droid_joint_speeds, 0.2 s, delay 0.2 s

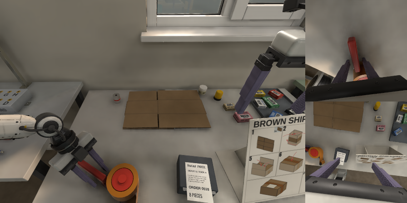R joints 127 59 -103 110 114 -101 -129, 391 -280 336, 0 0 -100, 0 -100 0, 128. L joints 92 56 -125 109 -71 50 99, 346 197 25, -20 -37 -91, 87 -49 0, 50. Torso joints 381. Base. Head 0 43. Camera 153 0 576, 73 0 -68, 0 -100 0

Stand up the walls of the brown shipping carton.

[0.00, 0.00, 0.00, 0.00, 0.00, 0.00, 0.00, 0.00, 0.37, 0.14, 0.20, 0.16, 0.21, 0.44, 0.11, 0.61, 0.000, 0.000, 0.000, 0.00, 0.00, 0.00]
